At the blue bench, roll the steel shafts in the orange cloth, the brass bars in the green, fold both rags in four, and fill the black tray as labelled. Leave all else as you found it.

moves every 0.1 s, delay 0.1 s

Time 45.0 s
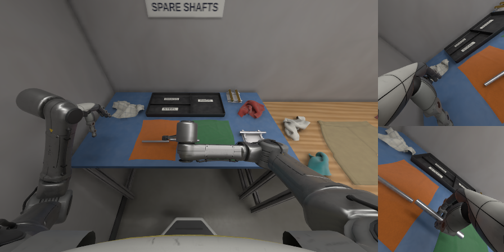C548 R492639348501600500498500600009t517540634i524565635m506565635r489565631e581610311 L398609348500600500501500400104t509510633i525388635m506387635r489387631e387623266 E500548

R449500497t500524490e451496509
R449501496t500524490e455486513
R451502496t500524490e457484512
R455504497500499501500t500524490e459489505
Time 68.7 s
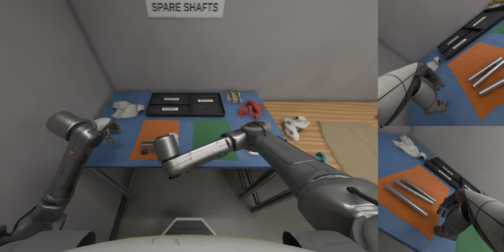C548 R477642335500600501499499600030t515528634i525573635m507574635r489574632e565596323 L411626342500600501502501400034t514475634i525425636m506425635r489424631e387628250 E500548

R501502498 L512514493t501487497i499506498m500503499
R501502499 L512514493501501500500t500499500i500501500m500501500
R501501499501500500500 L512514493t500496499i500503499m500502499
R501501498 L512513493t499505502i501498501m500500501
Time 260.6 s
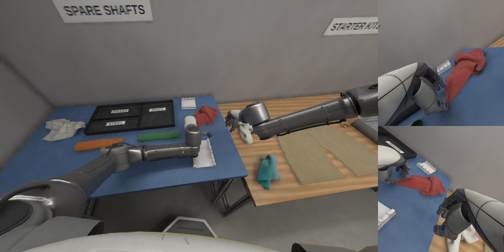C548 R557634368500600500486500599026t515530634i525572635m507572635r488572632e624533305 L503651384494591541513541410034t515474634i525424635m507423636r489423631e426617309 E505548

Lt498513501
hold
L499502498499501500500
L499502498499502500500t498513501
L499502499498504500500t498514501
L499502499497506500500
L500502499496509500500
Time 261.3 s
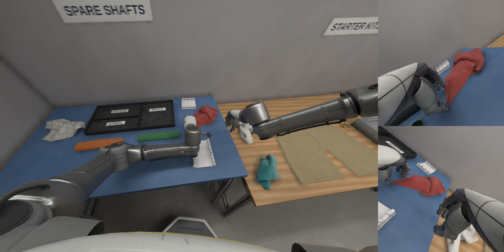C548 R557634368500600500486500599026t515530634i525572635m507572635r488572632e624533305 L503651384496592539509539408035t514475634i525424635m507423636r489423631e424616309 E505548

L500502499496510500500e487491505
L500503500496511500500
L500503500496511500500
L500503499496510500500t498512501
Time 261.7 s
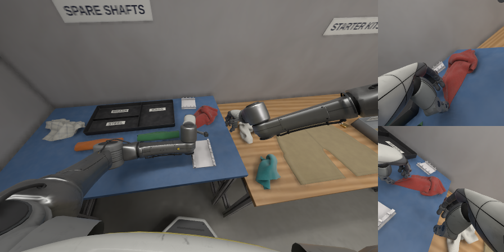C548 R557634368500600500486500599026t515530634i525572635m507572635r488572632e624533305 L504651384501594534496534406036t514476634i525424635m507423636r489423631e419612311 E505548

L500503499495510500500t499501500m500502499r500503500
L500503500494510501500t500494499i499503500m500503499r500506500
L500503500494509501500t501490498i499505499m500504499
L500503501493506501500t500492499
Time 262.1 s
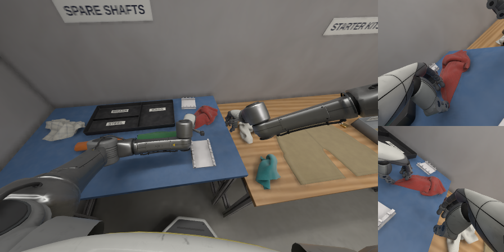C548 R557634368500600500486500599026t515530634i525572635m507572635r488572632e624533305 L505652384504596527482527405031t515473633i525425635m507425635r489427631e415608313 E505548

L501502502491505501500t500496500i500502500m500502500r500502500
L502501502490504502500t499501501i500500501r500502500e503484513
L501501502490503503500t499502501r500503500
L500502501491503502500m500502500r500503500
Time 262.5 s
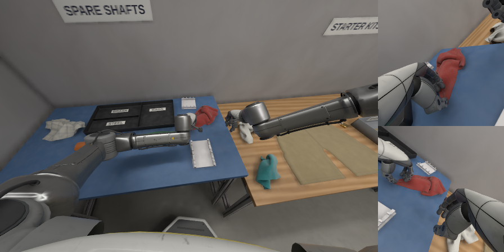C548 R557634368500600500486500599026t515530634i525572635m507572635r488572632e624533305 L505653384503599514476514404023t516467633i524428635m507427635r489430631e416602318 E505548

L500502500493502502500
L500502500495502501500t499503501r500502500
L500502499497501501500
L500501499498500500500
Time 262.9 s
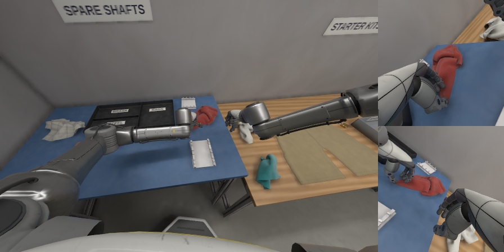C548 R557634368500600500486500599026t515530634i525572635m507572635r488572632e624533305 L505653384501600504472505404022t516467633i524428635m507429635r489433631e417599320 E505548

hold
L499501499500500500500
L499501498
hold
L500501499503501499500t499505501i500498501m500498501r500497501
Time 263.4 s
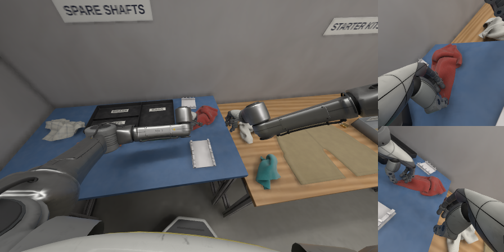C548 R557634368500600500486500599026t515530634i525572635m507572635r488572632e624533305 L505653384501600503472503404022t516467633i524428635m507429635r489433631e417599320 E505548

L500500499505502498500t498510501i501494501m500493501r500490501
L500498499508503497500t498512501i500491500m500489501r500485500
L500498500510504497500t498512500m500490500
L500499501508504498500t498510500
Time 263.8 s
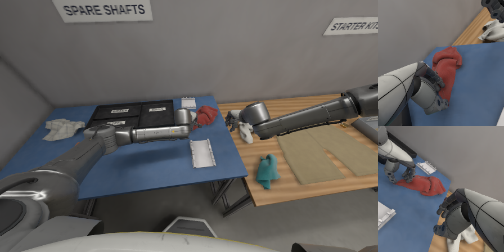C548 R557634368500600500486500599026t515530634i525572635m507572635r488572632e624533305 L506652385504599511469512406037t515474634i525421636m507421636r489421632e414602317 E505548

L500499502504503498500t499509500i500499500m500498500
L501499502502503499500t499507500
L501500502501503499500m500501500
hold
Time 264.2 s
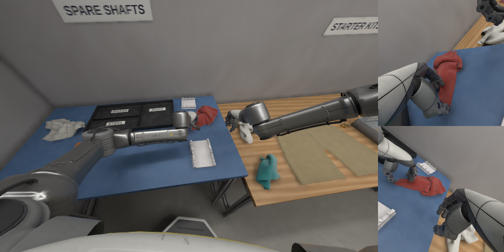C548 R557634368500600500486500599026t515530634i525572635m507572635r488572632e624533305 L507652386506599516465517408048t513482634i525419635m507417636r489418631e414602317 E505548

L499500500500502500500t500502501
L499500500t500497501i500502500m500501500r500503500
Lt501491499i500505499m500502499r500506500
Lt501485498i500508499m500504499
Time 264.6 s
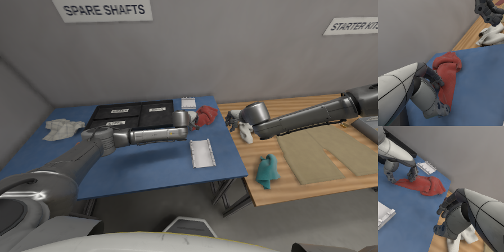C548 R557634368500600500486500599026t515530634i525572635m507572635r488572632e624533305 L507652387506599515463517409048t513483634i525419636m507419635r489418631e413601318 E505548

Lt501488498i500505499r500504500
Lt500496500m500503500r500504500
Li500501500m500502500r500504500
L500498498t499503501i500500501r500504500
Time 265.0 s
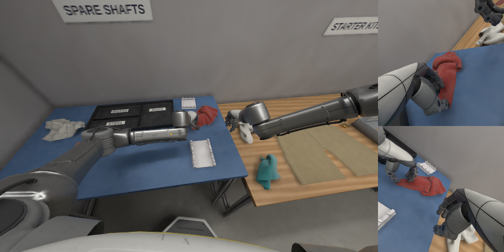C548 R557634368500600500486500599026t515530634i525572635m507572635r488572632e624533305 L507652387506599516463517409030t515471633i524426634m507423635r489426631e413601317 E505548

Lm500502501r500503500
hold
L500499499i500501500r500502500
Lm500501500
hold
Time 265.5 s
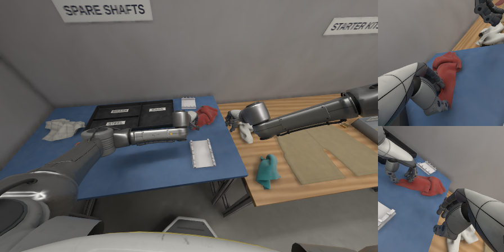C548 R557634368500600500486500599026t515530634i525572635m507572635r488572632e624533305 L507652387506599516463517409031t515473634i524427635m506425635r489431631e414601317 E505548

Lr500501500
L499499499499500500500m500501500
L500500499498500501500
L500500500497500502500
L500501500495500502500
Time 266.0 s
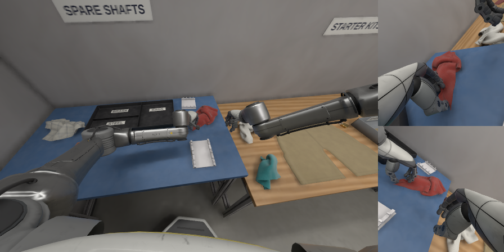C548 R557634368500600500486500599026t515530634i525572635m507572635r488572632e624533305 L507652387505599513463514408031t515473634i524427635m506426635r489431631e414600318 E505548

L500502501494500502500e507489509
L500502501494500503500
L500502500494500503500
L500501500495500502500
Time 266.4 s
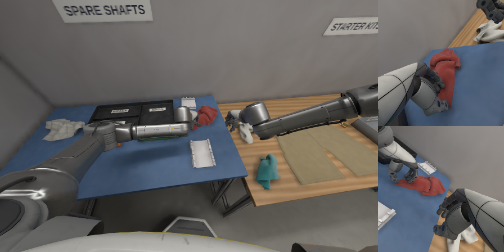C548 R557634368500600500486500599026t515530634i525572635m507572635r488572632e624533305 L507653387502600505462505408030t515473633i524427635m506426635r489431631e417596322 E505548

L499501500497500501500
L499502499
hold
hold
Lt500492499i500505499m500502500
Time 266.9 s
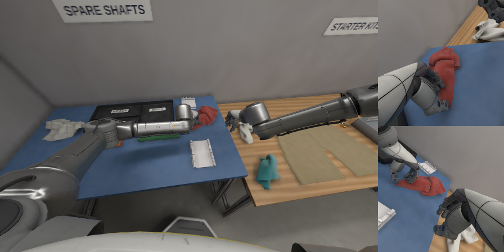C548 R557634368500600500486500599026t515530634i525572635m507572635r488572632e624533305 L507653387501600502462503407030t515473634i524427635m506427635r489431631e417595322 E505548

Lt502478494i499512497m500506498
Lt504466488i498519494m500510497r500501500
Lt503468486i498518493m500512496r500502500
Lt501480491i499513495m500510498r500504500
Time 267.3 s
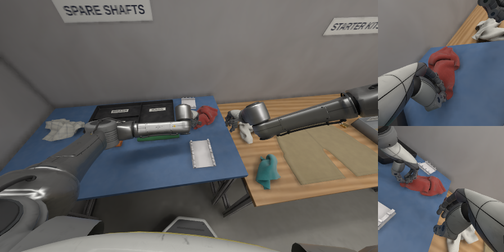C548 R557634368500600500486500599026t515530634i525572635m507572635r488572632e624533305 L507654387501600502462502407000t519448627i523439632m506436632r489432631e417596322 E505548

L499499499t500485493i499514495m500507499r500505500
Lt500485492i498516494m500505499r500505500
Lt501483492i497517494m500505499r500505500
Lt501482491i497518493m500505499r500504500
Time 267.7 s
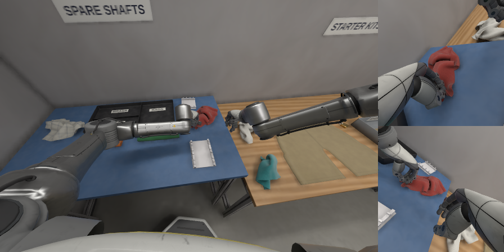C548 R557634368500600500486500599026t515530634i525572635m507572635r488572632e624533305 L507654387501600502462502407000t520447627i524439633m506442631r489438631e417596322 E505548

Lt501482490i498519492m500505499r500504500
L499500500t501481490i498521492m499505499r500503500
Lt501481490m499505499r500503500
Lt501482490m500505499r500503500
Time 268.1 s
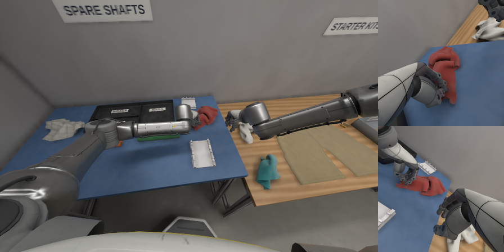C548 R557634368500600500486500599026t515530634i525572635m507572635r488572632e624533305 L507654387501600502462502407000t520442626i530445633m506447631r489443631e417596322 E505548

L500499499t496517508i495497502m501494504r500501500
Lt497514508i495500502m501496504r500504500
Lt498511507i495502502m500499504r500505500
Lt499506504i497506500m500501502r500504500
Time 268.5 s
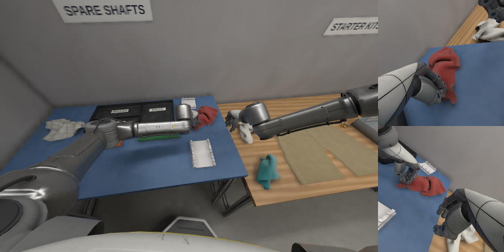C548 R557634368500600500486500599026t515530634i525572635m507572635r488572632e624533305 L508653387501600502462502407000t519448632i527442636m506446634r489447632e418595323 E505548

Lt499504503i498507498m500503501
L499500499t500502502
Lt500498500i497509497m500501500
L499500498t502482491i495517493m500505497
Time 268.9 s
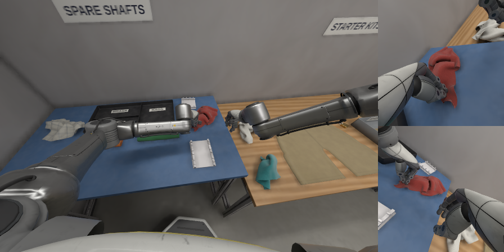C548 R557634368500600500486500599026t515530634i525572635m507572635r488572632e624533305 L508653387501600502462502407000t518450634i527443636m506449635r489449631e418595322 E505548

Lt504468482i492525488m499509494
Lt505464479i491527487m499510495
Lt504466480i490524488m499509495
Lt504468481i490526487
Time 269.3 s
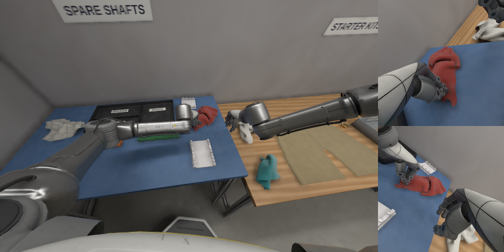C548 R557634368500600500486500599026t515530634i525572635m507572635r488572632e624533305 L508653387501600502462502407000t519445632i528444636m505457630r489449631e418595322 E505548

Lt504469481m500502499
Lt504469481
Lt504469481
L499499499t504469481
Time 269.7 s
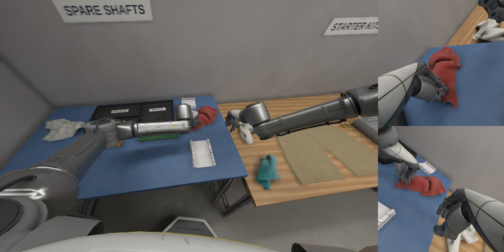C548 R557634368500600500486500599026t515530634i525572635m507572635r488572632e624533305 L508653387501600502462502407000t520445632i528443637m505458630r489449631e418595322 E505548

L499498499t504470481
L499496499t504470481
L500493499t504470481
L500490499t504470481
L499489499t504470481
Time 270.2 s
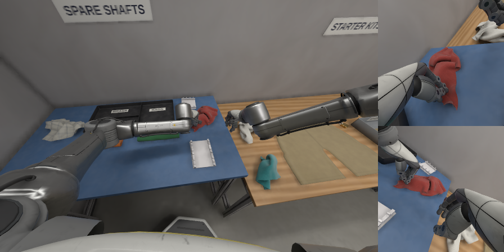C548 R557634368500600500486500599026t515530634i525572635m507572635r488572632e624533305 L508651387501600502462502407000t520444632i528443637m505458630r489449631e417594323 E505548

L499489499t504470481
L500490499t504470481
L500492499t504470481
L499494499t498509503i497502499m501487506r500496500
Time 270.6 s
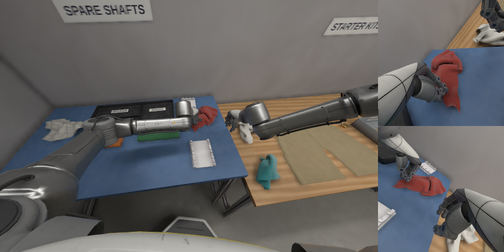C548 R557634368500600500486500599026t515530634i525572635m507572635r488572632e624533305 L508647387501600502462502407000t520444632i528443637m505458630r489449631e417593324 E505548

hold
Lt498510502m501489504
Lt499506500m501495502
Lt500502499i498506498m500496501
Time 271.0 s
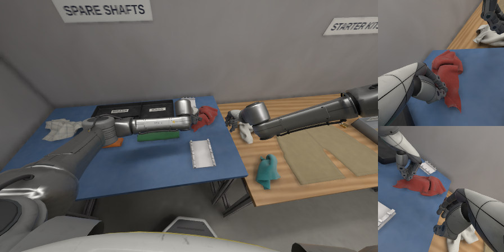C548 R557634368500600500486500599026t515530634i525572635m507572635r488572632e624533305 L508647387501600502462502407000t519449632i527441637m506450633r489445631e417592324 E505548

Lt500499499i498507498m500497502
Lt500503500i499504499m500496502
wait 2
L499500499i499503499
hold
Lt500502501
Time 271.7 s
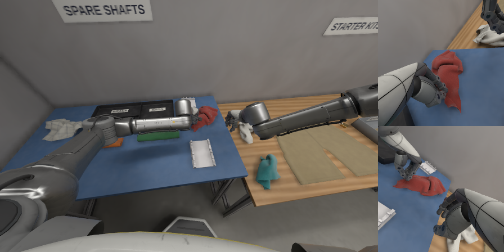C548 R557634368500600500486500599026t515530634i525572635m507572635r488572632e624533305 L507647387501600502462502407000t519450631i527443637m506451633r489445631e417593324 E505548

Lt500503501i499502500
Li500502500m500495503
L499499498t498509501i501496500m500489503r500494500
L499499497t496521502i502484502m500478504r500484501
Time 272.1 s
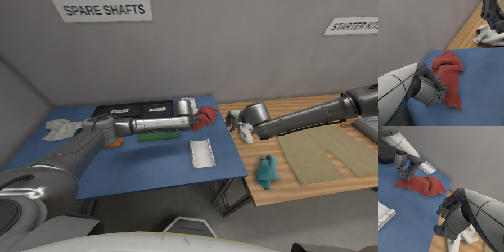C548 R557634368500600500486500599026t515530634i525572635m507572635r488572632e624533305 L507647387501600502462502407000t519451631i527442637m506450633r489444631e417593324 E505548

L498499496501500499500t495527501i500479501m500477502r500480501
L498498495502499499500i499483500m500485500r500488499
L497498493t498510500i498490499m500491499r500492499
L497498493502499499500t500503501i498497499
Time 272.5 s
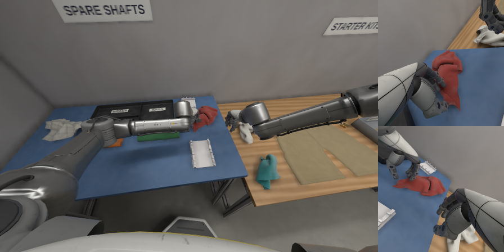C548 R557634368500600500486500599026t515530634i525572635m507572635r488572632e624533305 L507647385501600504463504407039t514478633i527421637m506425635r489425631e415594322 E505548

L497499493t500500501i499500499
L497499492501499499500
L497499492502499499500t500499500i500501499r500499500
L498499492502499499500t500499500
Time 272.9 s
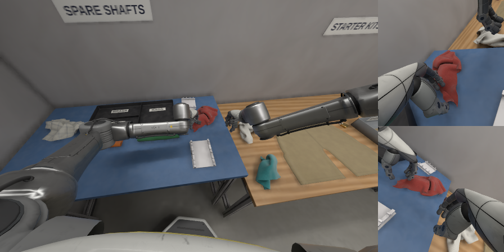C548 R557634368500600500486500599026t515530634i525572635m507572635r488572632e624533305 L506647383503600506464507407040t514478634i526421636m506422635r489422631e413596321 E505548

L498499493502499500500i499501499
L498499494501499500500t500498500m501500500
L498499495t500499501
L499499496
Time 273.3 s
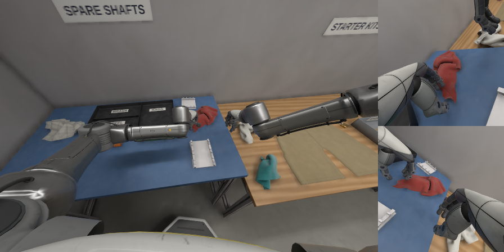C548 R557634368500600500486500599026t515530634i525572635m507572635r488572632e624533305 L506646381503600508465509407038t514477634i525422635m507422635r489422631e412597319 E505548

hold
hold
hold
L501500500500498500500
L502501502500496500500e508500503
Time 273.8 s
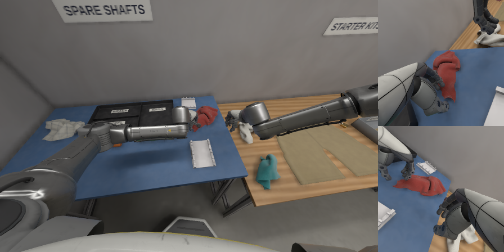C548 R557634368500600500486500599026t515530634i525572635m507572635r488572632e624533305 L506646381503600508466508406038t514477634i525422635m507422635r489422631e412597319 E505548

L505503504500493500500e514503503
L507504506500490500500e519505503
L508506505499489500500
L508507505499490500500
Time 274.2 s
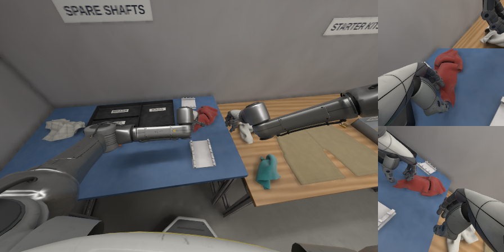C548 R557634368500600500486500599026t515530634i525572635m507572635r488572632e624533305 L508649383502600507478508403038t514477634i525422635m507422635r489422631e419599320 E505548

L505508503500494500500
L502508501501497500500
L500507499
L499506499500499500500
